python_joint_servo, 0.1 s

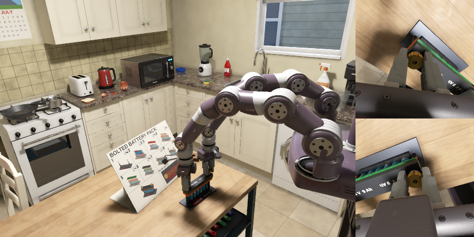R joints -28 58 20 65 0 38 56, 492 37 110, -1 0 -100, -48 -88 1, 25. L joints -1 54 25 64 0 37 -168, 540 181 111, -1 0 -100, 20 -98 0, 25. Torso joints 882. Base. Camera 120 986 831, 44 -80 -40, -88 -46 -5
right.servo_j([-0.481, 1.005, 0.354, 1.135, 0.007, 0.656, 0.971])
right.gripper.move(0.025)
left.servo_j([-0.017, 0.948, 0.434, 1.124, 0.000, 0.643, -2.924])
left.gripper.move(0.025)
torso.move(0.882)
base.move(0.000, 0.000, 0.000)

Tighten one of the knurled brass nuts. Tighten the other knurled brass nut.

right.servo_j([-0.481, 1.007, 0.352, 1.133, 0.005, 0.658, 0.971])
right.gripper.move(0.019)
left.servo_j([-0.015, 0.948, 0.434, 1.124, 0.007, 0.641, -2.931])
left.gripper.move(0.019)
